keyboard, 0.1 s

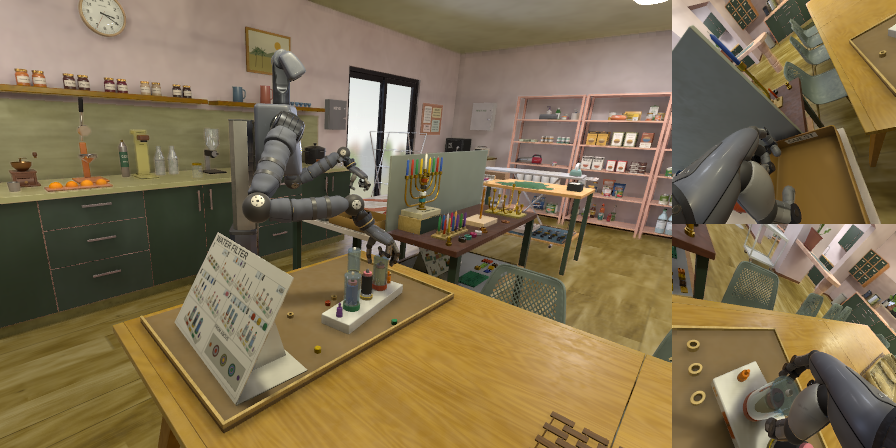R 170 450 1164, -1 100 -1, 99 1 -10, 58, tips 15 10 124, 24 83 126, 6 83 126, -10 40 65, -21 39 60. L 136 343 1908, 0 100 0, -92 0 38, 28, tips 16 -17 107, 16 -77 108, 6 -44 74, -10 -41 66, -21 -39 59. Base. Camera 1361, 1 27 96, 100 -3 0

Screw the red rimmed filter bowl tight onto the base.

R> q9 L> x1
